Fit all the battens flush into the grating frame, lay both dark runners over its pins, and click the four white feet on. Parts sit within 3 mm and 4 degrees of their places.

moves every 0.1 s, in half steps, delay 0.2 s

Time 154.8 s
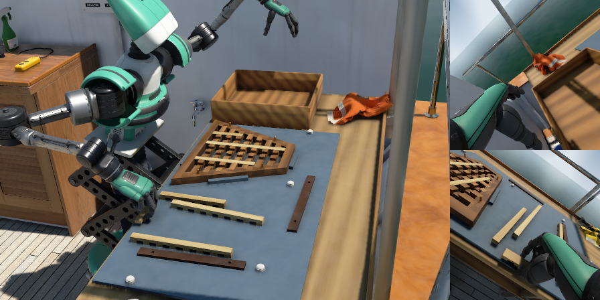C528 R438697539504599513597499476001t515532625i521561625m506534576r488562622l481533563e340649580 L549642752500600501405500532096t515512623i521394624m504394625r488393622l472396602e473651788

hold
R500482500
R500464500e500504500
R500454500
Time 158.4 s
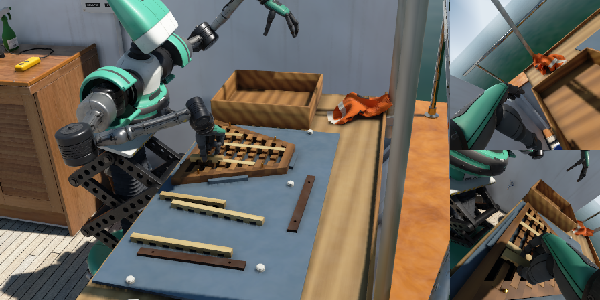C528 R478687593495600501529501596000t515533625i522562625m506534576r488562622l481533563e397649545 L549642752500600501405500532096t515512623i521394624m504394625r488393622l472396602e473651788

R500510502498502500500
R500510502498502502500
R500508500
R500506498
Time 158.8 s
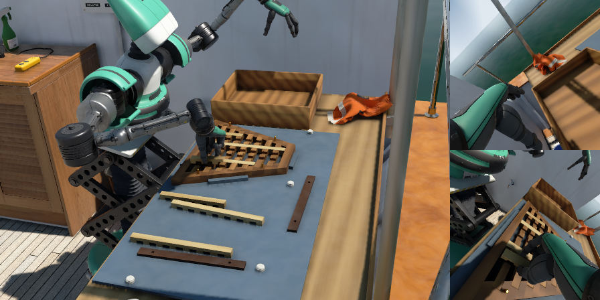C528 R478689593494600500529502596000t515533625i522562625m506534576r488562622l481533563e398649545 L549642752500600501405500532096t515512623i521394624m504394625r488393622l472396602e473651788

R500506500
R500506502
R500506500
R500506498
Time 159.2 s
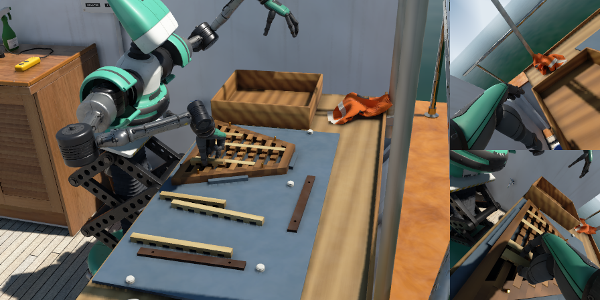C528 R478691593493600500530502596000t515533625i522562625m506534576r488563622l481533563e398649545 L549642752500600501405500532096t515512623i521394624m504394625r488393622l472396602e473651788

R500506500
hold
R500502500
hold
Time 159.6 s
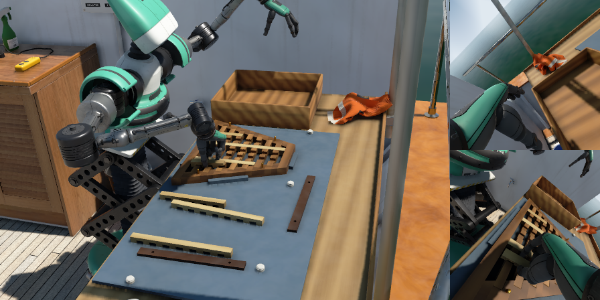C528 R479692593493600500530502596000t515533625i522562625m506534576r488563622l481533563e398649545 L549642752500600501405500532096t515512623i521394624m504394625r488393622l472396602e473651788

Rt500500499i499499500
Ri498498500r500497499
Rt500495500i499506500r500505500
R498500500t500493500i501510499r500510500
Rt500492500i502510499r500511500
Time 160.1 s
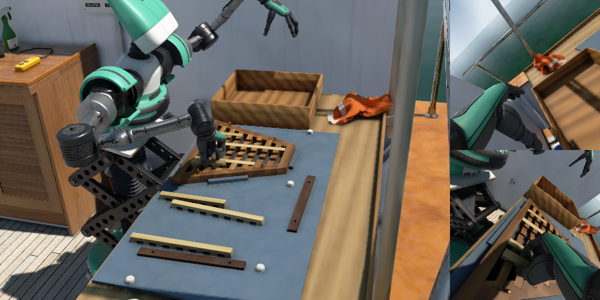C528 R479692593493600500529502596002t515531624i520562626m506534576r488562622l481533563e398649545 L549642752500600501405500532096t515512623i521394624m504394625r488393622l472396602e473651788

Rt500492501i501504500r500503500
Rt501497501i500499500r500497500
Rt501502501i500497500
Rt501508501i500497500
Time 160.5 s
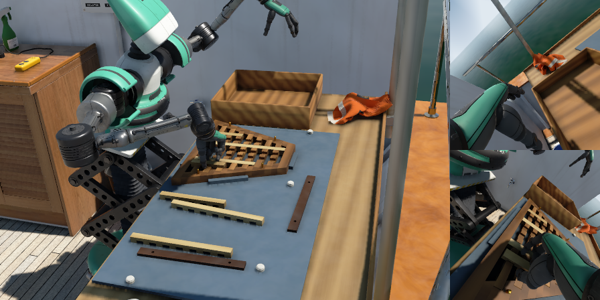C528 R478692593493600500530502596014t515524624i522572625m506534576r488571622l481533563e398649545 L549642752500600501405500532096t515512623i521394624m504394625r488393622l472396602e473651788

Rt501511500
Rt500510499
R500502502500500500500t499507499
hold
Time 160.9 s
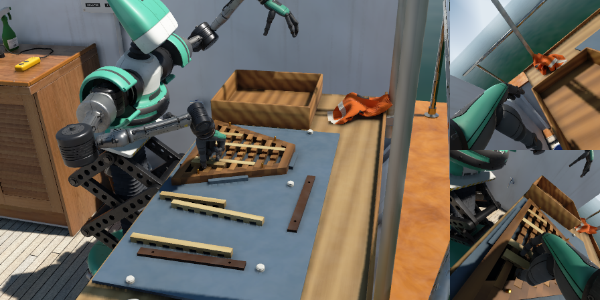C528 R478692593493600500530502595006t515530626i522568625m506534576r488568622l481533563e398649545 L549642752500600501405500532096t515512623i521394624m504394625r488393622l472396602e473651788

hold
R500502500
R502500500
R506488499502500500500
